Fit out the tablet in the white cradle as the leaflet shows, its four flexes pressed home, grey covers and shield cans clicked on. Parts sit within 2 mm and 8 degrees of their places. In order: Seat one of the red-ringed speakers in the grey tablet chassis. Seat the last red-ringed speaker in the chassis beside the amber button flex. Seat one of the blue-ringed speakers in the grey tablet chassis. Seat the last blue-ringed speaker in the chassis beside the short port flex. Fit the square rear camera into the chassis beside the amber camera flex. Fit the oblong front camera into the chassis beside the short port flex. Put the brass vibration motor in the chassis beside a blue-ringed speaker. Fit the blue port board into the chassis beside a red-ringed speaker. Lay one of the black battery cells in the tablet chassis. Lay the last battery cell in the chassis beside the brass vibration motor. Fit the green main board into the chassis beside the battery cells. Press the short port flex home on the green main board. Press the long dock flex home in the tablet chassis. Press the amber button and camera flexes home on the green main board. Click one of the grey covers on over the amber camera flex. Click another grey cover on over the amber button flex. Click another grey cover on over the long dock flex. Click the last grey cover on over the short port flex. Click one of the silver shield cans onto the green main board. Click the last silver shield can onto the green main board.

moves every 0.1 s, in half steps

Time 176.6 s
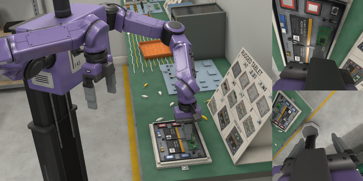C528 R464643504500600501451501413094e385592476 L533718553500600500600500507000e528641634

L501458498
L500430515
L500416541e518458551
L501428585e518466592
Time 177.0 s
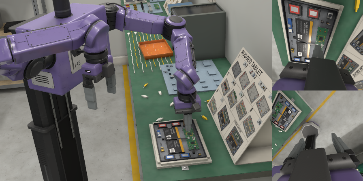C528 R464643504500600501451501413094e385592476 L533709555500600500600500507000e530636638

L503456623
L501488642
L501512637
L499540600
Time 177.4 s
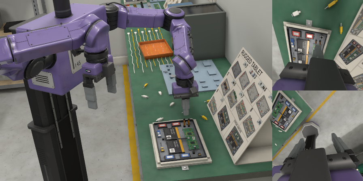C528 R464642504500600501451501413094e385592476 L534704578501600499600500507000e530633658

L498560551
L499562497
L503550462
L503534441
